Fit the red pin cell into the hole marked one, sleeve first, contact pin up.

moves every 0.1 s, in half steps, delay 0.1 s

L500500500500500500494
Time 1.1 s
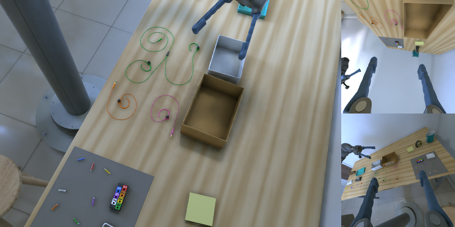C563 R414611340579559488465528411124e302627326 L537643370450549429583504444124e530615490

L491504492501502496500
L474512481502508491483
L450524463503516481500
L427534447503522474471
L412542434504526467500
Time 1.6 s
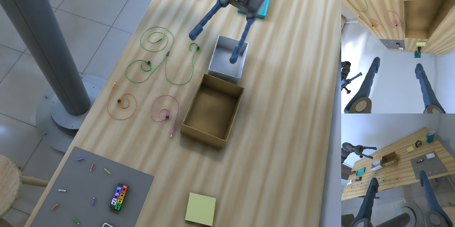C563 R414611340579560488465528411124e302627326 L530647365449554433579498439095e531620485

L403544429505528465489
L400544427505530463500
L400544427505530463488
L403544426505530463500
L403546426505530463489
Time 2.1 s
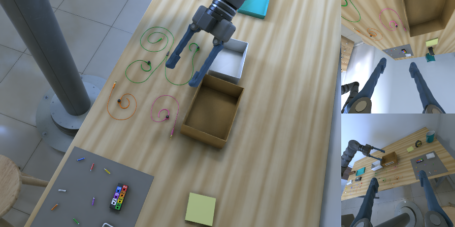C563 R414611340579560488465528411124e302627326 L510656350452569446562482423072e531629466

L403546426505530463500
L403546426504528464488
L404544428504528464500
L403544429504528464488
L404544430505530463500
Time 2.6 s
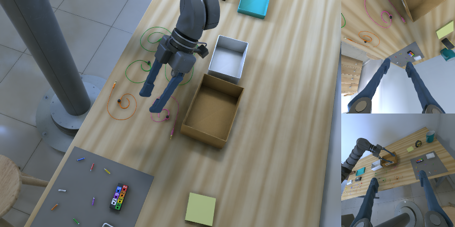C563 R414611340579560488465528411124e302627326 L490666335461582458538472412037e528632442

L407546430505530463490
L412550434505530463500
L416552435505530463500
L422554440505530463500
L427556444505528463493e440492397
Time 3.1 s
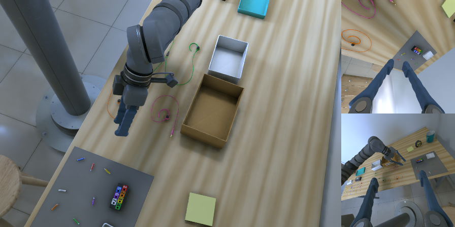C563 R414611340579560487465528411124e302627326 L472676321476592468510470405027e519630417

L435560451504528464500
L438564453504528464500
L447562458503528466500
L453556463503526469500
L465546471503520474500
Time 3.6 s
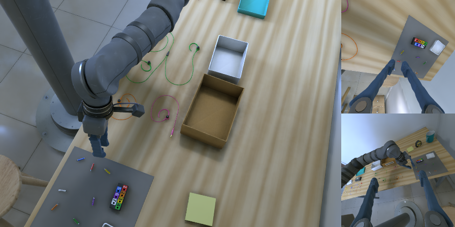C563 R414611340579560487465528411124e302627326 L459689311494597475484474405020e506629400

L472534477502516478500
L482522485
L491512492
L497504497500502497500
hold
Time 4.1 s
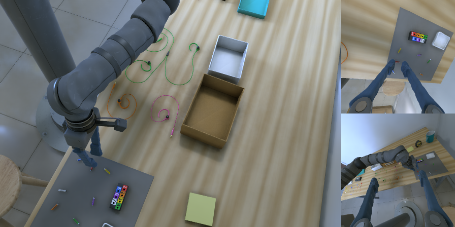C563 R414611340579559488465528411124e302627326 L456693308502597476475477406020e500628394

hold
hold
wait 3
L498506496504500501500
L495512493512500502500
L489520488522500502500
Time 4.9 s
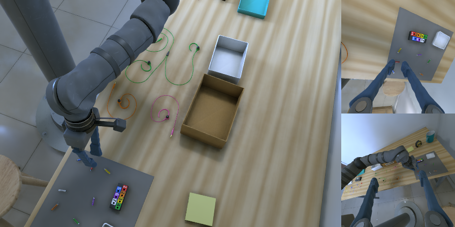C563 R414611340579559488465528411124e302627326 L456694308502597477474478406020e499628393

L486524486528500500500
L483526483531500500500
L484528484531500500500
L487530487526500501500
L491532492517500501500
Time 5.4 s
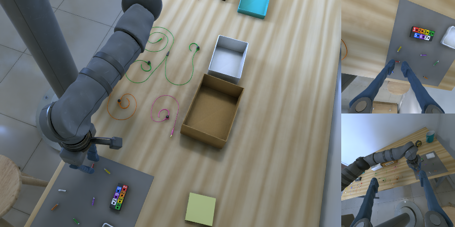C563 R414611340579560487465528411124e302627326 L453699305501600497474497403020e484625382

L494530495
L498526499
L498520499501500498500
L501514498
L500510500
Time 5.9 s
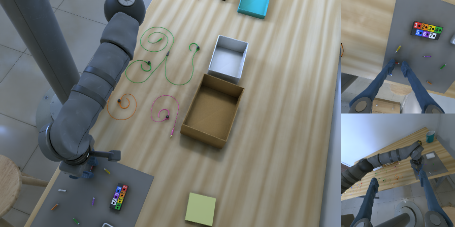C563 R414611340579559488465528411124e302627326 L452705304500600503474503403020e478627380

L500508500
hold
hold
hold
L502504501
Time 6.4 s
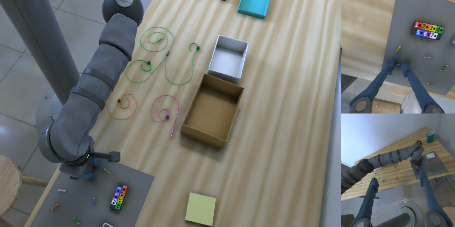C563 R414611340579559488465528411124e302627326 L452705304501600503474503403020e478627380

L500504503
L502504504
hold
L501504506
hold
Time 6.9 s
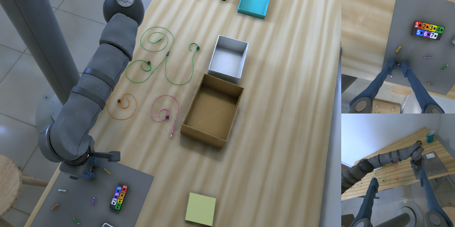C563 R414611340579559488465528411124e302627326 L452705304501600503474503403020e478627380

L502504507
hold
L503506505
L502506504
L502506504
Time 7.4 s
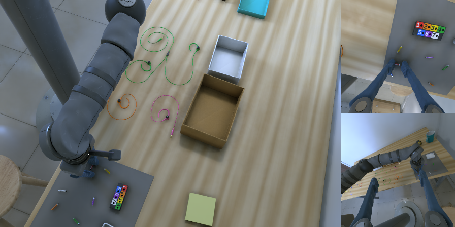C563 R414611340579559488465528411124e302627326 L452705305501600503474503403020e479627381

L502508507
hold
hold
hold
hold
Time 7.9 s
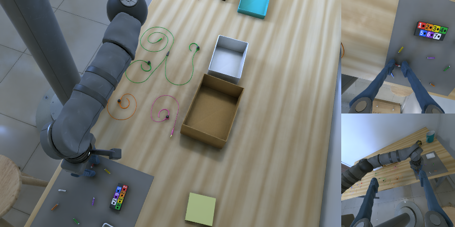C563 R414611340579559488465528411124e302627326 L452706306501600503474503403020e480627381

L500506500499500502480
hold
hold
L500506500500500500500
hold
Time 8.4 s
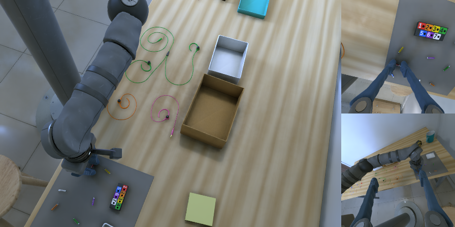C563 R414611341579559488465528411124e302627326 L453705306500600503474503403007e481627381

hold
L499514502497500500500
L501512506494500501500
L503508513493500502500
L504508517e533520523
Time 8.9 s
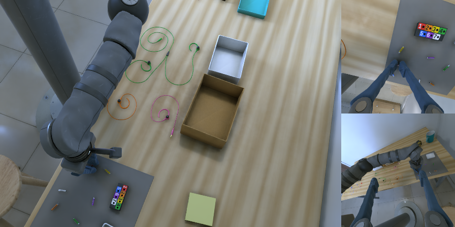C563 R413611340579559488465528411124e302627326 L453704306501600502474502403005e483627382

L503510518497500503500
L503512515
hold
hold
L501516506
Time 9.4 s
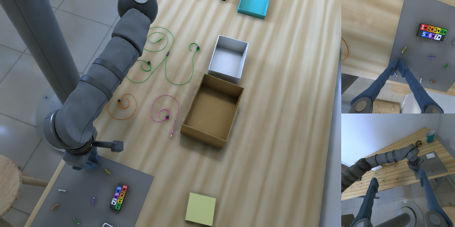C563 R414611340579559488465528411124e302627326 L453703308500600500474499403002e486628384

hold
hold
L500510503488500493500
L499504502478500489500
L499502502478500489500
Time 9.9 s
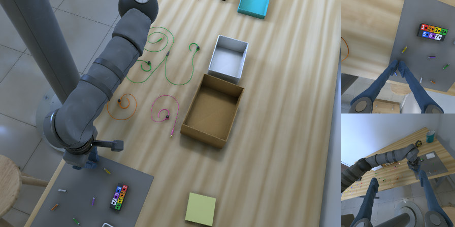C563 R413611340579559488465528411124e302627326 L453703308501600499474499403002e487628385

L499502502485500496510
L499502502496500499507
L499502502
hold
hold
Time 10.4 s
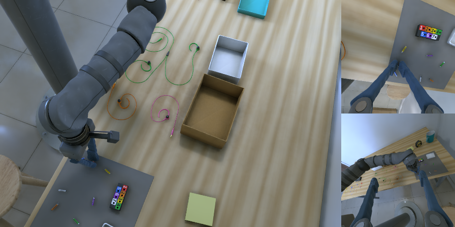C563 R414611340579559488465528411124e302627326 L453703309505599489474490404013e491630388

hold
L500500500500502500500
L504500498502512494500
L505500497506522490500
L507500495510530485500
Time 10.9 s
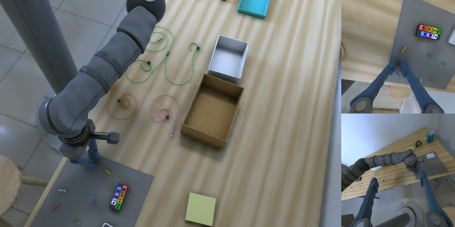C563 R414611340579559488465528411124e302627326 L453703309507599489469492405013e491629387

L505500497511532483500
L506502499509524486500
hold
hold
hold
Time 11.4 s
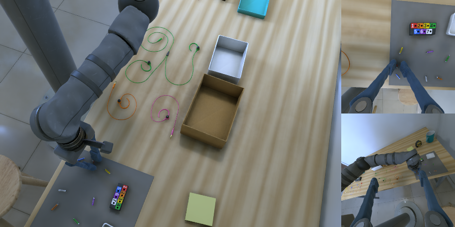C563 R414611340579559488465528411124e302627326 L454704308514599493455500411013e487625384

hold
L500500500500500500487
hold
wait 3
L500500500
hold
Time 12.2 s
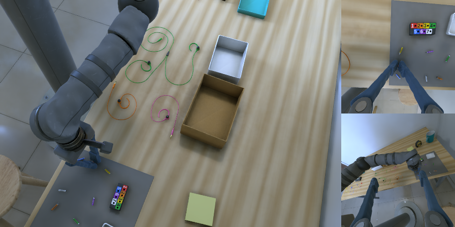C563 R414611340579559488465528411124e302627326 L454704308514599493455500411002e487625384

L500504500
hold
hold
L500494500
L500484500
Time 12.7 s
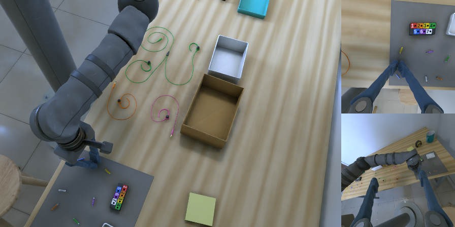C563 R414611340579559488465528411124e302627326 L454704308514599493455500411002e487625384

L500482500
hold
hold
hold
hold
L507488495500506500500
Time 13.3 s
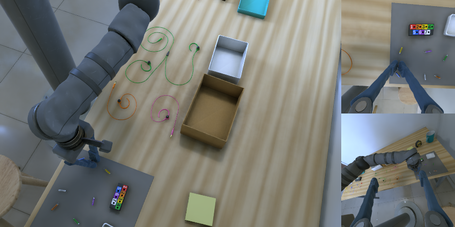C563 R414611340579559488465528411124e302627326 L454701308514599493455500411002e487624384

L512474489500514500500
L528462476500526500500
L539462465500534500500
L555470452501540498500
L562480445501542498500
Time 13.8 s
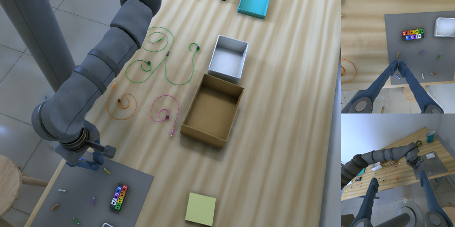C563 R414611340579559488465528411124e302627326 L460695303512599491440500420002e488619383

L567488441501542498500
L568492440500540500500
L565494445500538500500
L554494451500534500500
L543494461498528499500
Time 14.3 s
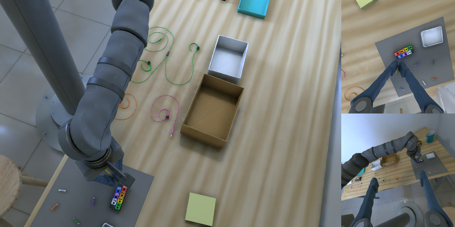C563 R414611340579560487465528411124e302627326 L473693292509599490420501440002e483616380

L533496470498520499500
L520498483498512499500
hold
L503500497
hold
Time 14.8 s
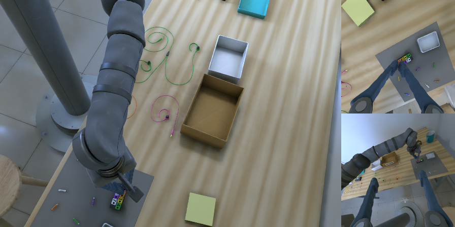C563 R414611340579559488465528411124e302627326 L478693288509599488415501448002e479616378

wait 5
L500510500
L500518500
L500528500
L500532500
L499530502
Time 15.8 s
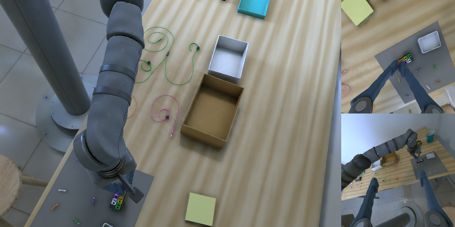C563 R414611340579559488465528411124e302627326 L478696288509599488415501448002e477618378

L500522500
hold
hold
L500502500
hold
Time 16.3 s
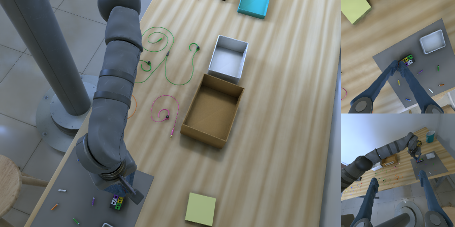C563 R414611340579559488465528411124e302627326 L478699288509599488415501448002e476620378

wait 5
L500502500
hold
L500504500
L500506500
hold
L500504500
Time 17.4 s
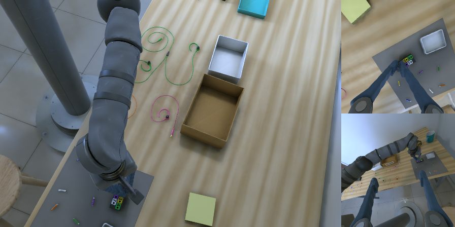C563 R414611340579559488465528411124e302627326 L478700288509599488415501448002e476620378

L500502500
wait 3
L500504500
L500506500
L500508500
L500508500
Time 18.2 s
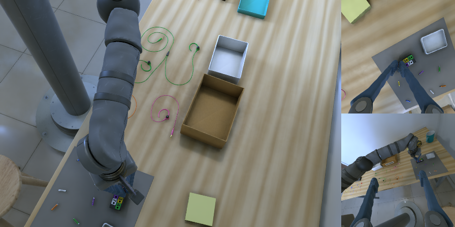C563 R414611340579559488465528411124e302627326 L478701288509599488415501448002e476621378

hold
hold
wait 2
L500500500500500500510
L500500500500500500507
hold
